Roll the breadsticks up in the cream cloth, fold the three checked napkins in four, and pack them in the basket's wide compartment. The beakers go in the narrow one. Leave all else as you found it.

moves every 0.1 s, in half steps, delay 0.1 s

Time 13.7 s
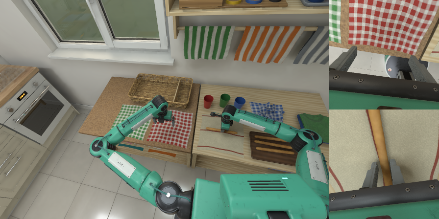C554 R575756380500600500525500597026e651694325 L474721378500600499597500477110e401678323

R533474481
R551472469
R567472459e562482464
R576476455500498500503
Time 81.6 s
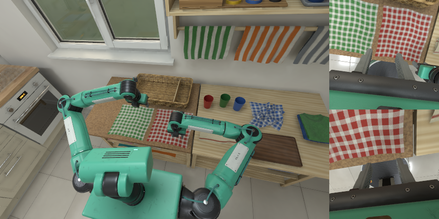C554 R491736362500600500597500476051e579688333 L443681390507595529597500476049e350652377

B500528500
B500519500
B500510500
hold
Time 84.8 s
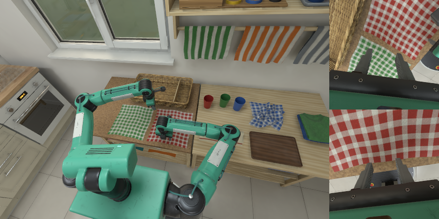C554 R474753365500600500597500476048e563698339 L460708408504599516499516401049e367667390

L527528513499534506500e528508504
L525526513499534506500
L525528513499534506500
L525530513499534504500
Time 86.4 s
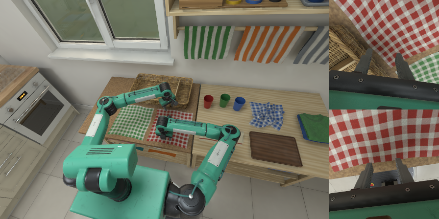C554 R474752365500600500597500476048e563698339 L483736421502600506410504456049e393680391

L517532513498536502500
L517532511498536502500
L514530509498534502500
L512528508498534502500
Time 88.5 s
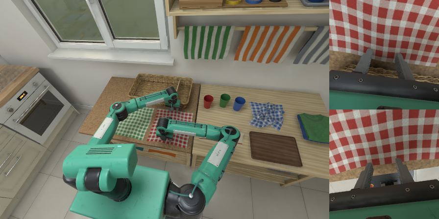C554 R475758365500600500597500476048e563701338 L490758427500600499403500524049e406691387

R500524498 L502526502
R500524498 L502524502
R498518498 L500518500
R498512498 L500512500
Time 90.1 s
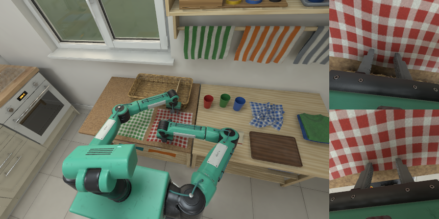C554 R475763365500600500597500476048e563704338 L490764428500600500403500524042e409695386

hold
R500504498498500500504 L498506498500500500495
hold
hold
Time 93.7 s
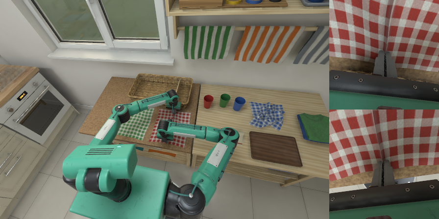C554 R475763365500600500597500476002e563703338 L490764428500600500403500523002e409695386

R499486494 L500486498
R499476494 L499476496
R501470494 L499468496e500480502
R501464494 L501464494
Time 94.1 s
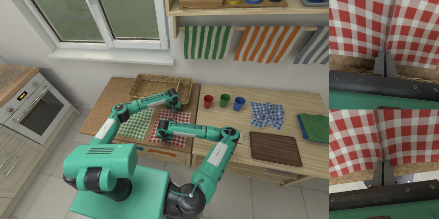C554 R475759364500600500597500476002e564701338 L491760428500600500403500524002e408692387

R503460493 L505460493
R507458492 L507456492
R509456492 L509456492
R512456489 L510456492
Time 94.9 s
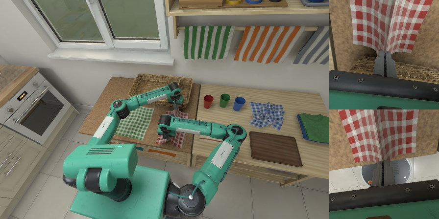C554 R480741361500600500597500476002e569692336 L496742424500600500403500523002e411683387

R518462490e518474488 L519462492e525476493
R520462490 L519460492
R522462489 L522462489
R522464489 L523464491
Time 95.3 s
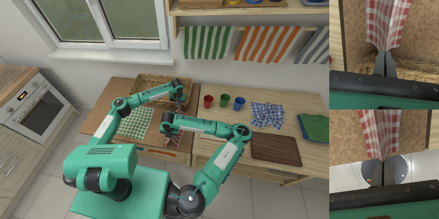C554 R485732359500600500597500476002e573686333 L501733423500600500403500523002e415678386

R521466491 L521464491
R519470492 L519470492
R517476494 L515476495
R513482495 L513480495
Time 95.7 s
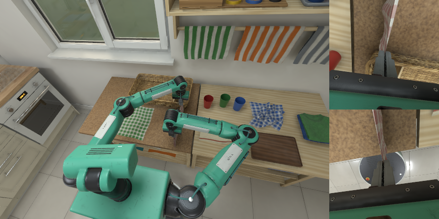C554 R490726358500600500597500477002e577683329 L506727421500600500403500523002e421675384

R507486496 L507486496
R503492497 L503492495
R500496498 L500496498
hold
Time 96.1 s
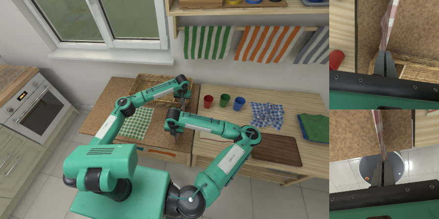C554 R492724358500600500597500476002e578682328 L507725421500600500403500523002e422674383

hold
hold
L498498498
hold
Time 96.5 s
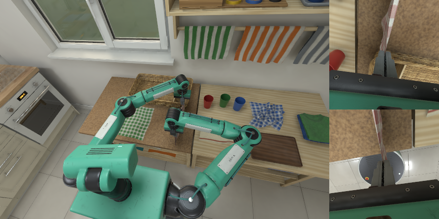C554 R492724358500600500597500476002e578682328 L507725421500600500403500523002e422674383

R495498497
hold
hold
hold
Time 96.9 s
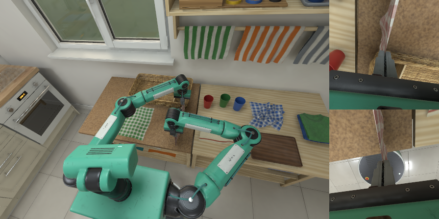C554 R491724358500600500597500477002e578682328 L507725421500600500403500523002e423674383

hold
hold
hold
hold
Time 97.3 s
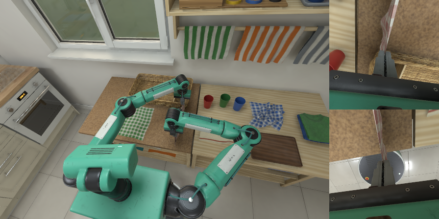C554 R491724358500600500597500477002e578682328 L507725421500600500403500523002e423674383

hold
hold
R496500499 L496498499
R492502500 L492500500
R486504501500500498500 L484504501500500498500
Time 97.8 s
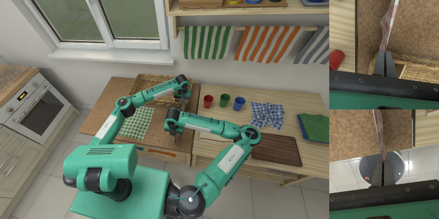C554 R491725358500600500597500477002e577682329 L507725421500600500403500523002e422674383

R480506502 L478508503499500496500
R472510504499500496500 L472510504499500494500
R468516505499500494500 L469514507499500494500
R464522506498500492500 L465520508498500492500e458514515
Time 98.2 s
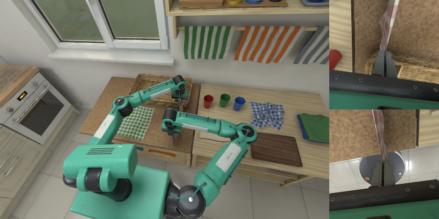C554 R486727359503600500597497477002e572683334 L502728422503600499403503523002e414677386

R462526506498500490500 L463526508498500492500
R460530506498500490500 L463530508498500490500
R460532506498500490500 L463532508497500488500
R462534506498500490500 L463532508497500488500
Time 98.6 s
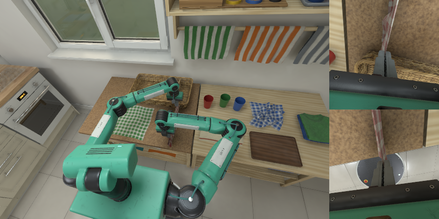C554 R479733361510599498597490477002e562686343 L495734424509600497403510523002e402682389

R462534506498500490500e452504533 L463532508498500490500
R462534506496500491500e452492533 L463534508498500490500e454528504
R462532506498500490500e447482532 L463532508497500488500e454526504
R462532506498500490500e447490530 L463530508497500488500e451526500
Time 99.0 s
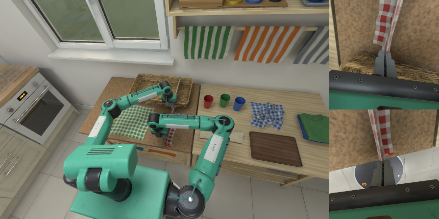C554 R471741363518598495596482477002e550684350 L487742426517598495404518523002e391687391

R462532506498500490500 L463534508498500490500
R464532506498500490500 L463532508498500490500
R462532506498500490500 L463532508498500490500
R462532506498500490500 L463530508498500490500
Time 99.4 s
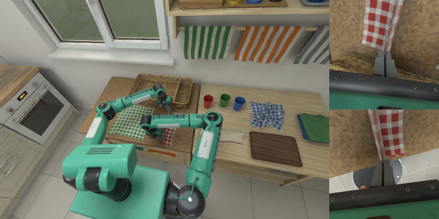C554 R462749365525597494594474477002e538687355 L478750428525597493406526522002e380694390

R462530506498500490500 L463530508500500490500
R462530506498500492500 L463530510500500490500
R462528506499500494500 L463526510498500492500
R466524505497500495500 L467522507499500494500
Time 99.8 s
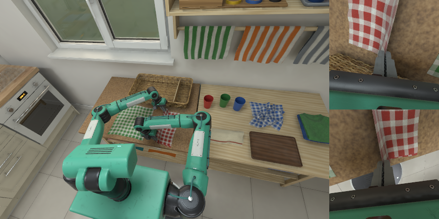C554 R454756367532594493592467478002e526690359 L470757430532594492408533522002e371700389

R470520504497500497500 L473518506499500496500
R476516503500500498500 L477516505499500496500
R482510502 L482510504
R488506501500500500500 L488506503
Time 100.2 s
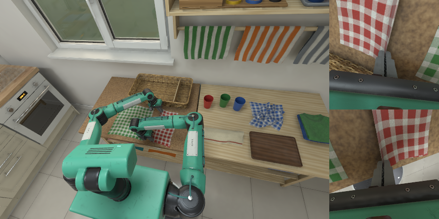C554 R448760368535593492591464478002e518693360 L464761432535593491409536522002e366703387

R492504500 L496502501
hold
L500498500
hold
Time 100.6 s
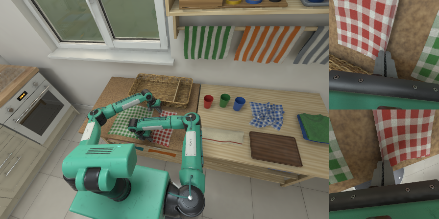C554 R446761369535593492591464478002e517693360 L462762432535593491409536522002e365703387

hold
R501498496500500500512 L502496498502500500512
Le505494503
L503496497500500500500
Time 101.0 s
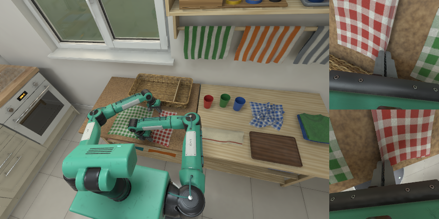C554 R446761368535593492591464478014e517693360 L462762432535593491409536522014e364702387

hold
R500496500 L500498498500500502500
R488488503502500508500 L488490501502500508500
R478478505503500516500 L478478503503500514500
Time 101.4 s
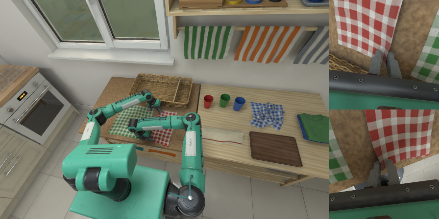C554 R446761369535593492591464478014e517693360 L462762432534594491409535522014e365701387

R478472505504500518500e510490500 L478470505506500517500
R482468502506500517500e512488499 L482468502506500517500
R484466501506500517500e518490498 L486466501504500518500
R486466503504500518500 L486466501504500518500
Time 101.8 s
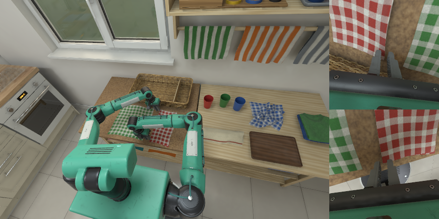C554 R441755370522597495595477477014e520691360 L457756433522597495405523523014e365694389

R486466503504500518500 L486464503504500518500
R486468501503500516500 L486466501503500516500
R492480500502500510500 L492480500502500510500
L496492499
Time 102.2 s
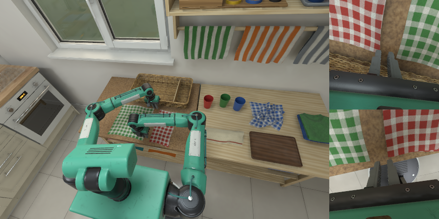C554 R438748371510599497597489477014e524690359 L454749434511599497403511524014e367689390

hold
hold
R502498498 L502498498
hold
R503498497 L503498497
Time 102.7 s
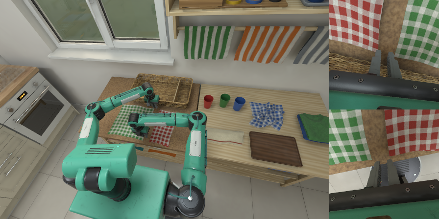C554 R438748371510599497597490477014e524690359 L454749434510599497403510524014e367689390

R505498497 L503498497
R503498497
L502498498
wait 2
R503498497500496500500 L501498496500496502500
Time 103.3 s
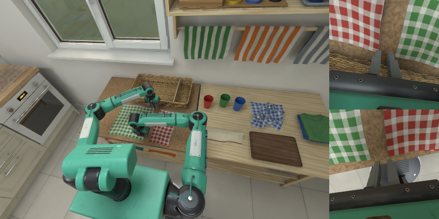C554 R438748371510599497597490477014e524690359 L454749434510599497403510524014e368689390

R509498496500490500503 L499496494500490502503
R516496497498484502500 L498496490498482502500
R522496495498476502500 L497496486498476502500
R532496495498470502500 L498496480498472502500
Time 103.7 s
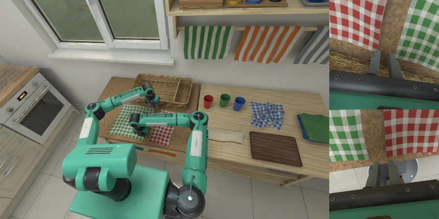C554 R440747370509600497599491486017e528690358 L453748433509600498401509513017e367689390

R538496496498468502506 L497494476498468502506e496496501
R544496497498468502500 L498496472497468503500e494496499
R547498500498468502503 L498498472497468503503e491498498
R550498504498468502500 L498500472498468502500
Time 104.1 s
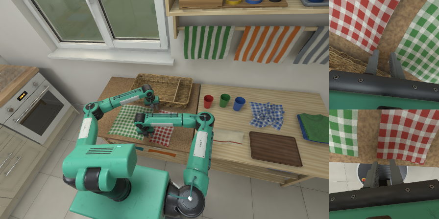C554 R449747370508600498599493511026e537689355 L453748428507600498401507489026e364688390

R548500504498468502503 L498498472498468502504
R546500506498468502500 L498500470498468502500
R547500508498468502504 L500502471498468502503
R547502510498468502500 L502502471498468502500
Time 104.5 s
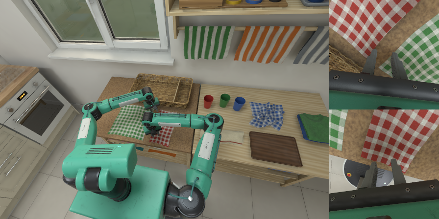C554 R459747372506600499593495535033e548688351 L452748422506600499407505465033e362688389

R546504515498468502503e541494479 L502502471498468502504
R545504517500468502500e537494480 L502504471498468502500
R545504517500468500504e535498480 L502506471498468502503
R543506519500468500500e531500481 L500506473498468502500
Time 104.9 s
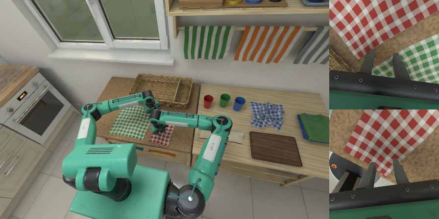C554 R470748375504600499582497558040e556687346 L453749416505600499418503442040e362690389

R542506524500470502503e529496482 L500504473498468502504
R538508525498470502500 L502504473498470502500
R536508525498468502504 L504506472498468502503
R535508529500468502500 L504506472498468502500
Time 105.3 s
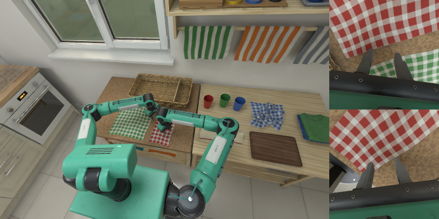C554 R478750381503600499565499576047e562687343 L453751410503600499435501424047e362691389

R531508532502468502503 L502508473500468502503e506504501
R524510534500468502500 L503508475500468502500e506504501
R517508531500468502500 L503506477500468502500e506504501
R510506527502470502500 L502506481498470502500
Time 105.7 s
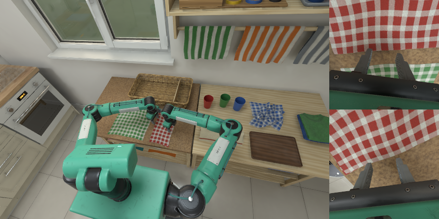C554 R485753388501600499545500589050e563687341 L454753405501600500456501410050e362692389

R507506523502472502500 L501504485498474502500
R503504516500480500500 L500502490500482500500
R500500508500488500500 L500500492500488500500
R498498502
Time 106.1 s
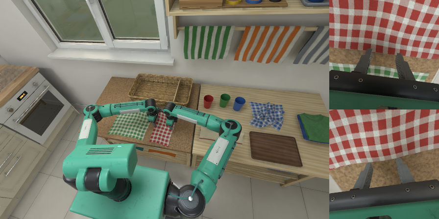C554 R486754393500600499528500596050e562688342 L454754402500600500472500404050e363693389

hold
hold
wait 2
R498498498 L498498498
hold
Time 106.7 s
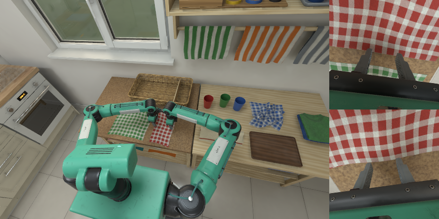C554 R486754393500600500526500596050e562688342 L454754402500600500474500404050e363693389

hold
hold
R500504498 L500506500
R498512498 L500514502
R497520497500502500500 L500520502500502500500
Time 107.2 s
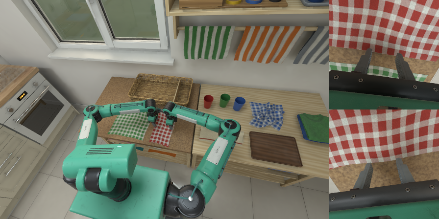C554 R486756393500600500526500596050e562689342 L454756402500600499474500404050e363693389

R495524495 L500524502
R495526495500502500500 L502528502502502500500
R497524497 L502528502502502500500
R497520497502502500500 L500522500500502500500
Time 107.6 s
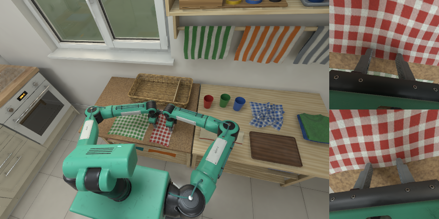C554 R485761393500600500528500596050e561692342 L455762403500600500472500404050e363696388

R497514497 L500518498
R500508498 L501516496498502500500
hold
hold
